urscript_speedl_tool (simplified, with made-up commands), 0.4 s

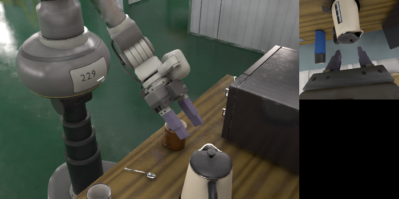R 90 458 557, 57 67 -48, 65 0 76, 51. Camera 723, -1 56 83, 100 2 0

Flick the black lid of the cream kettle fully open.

speedl(in_tool([-0.002, 0.017, 0.030, -0.01, -0.03, -0.02]), a=5)
rq_move(116)
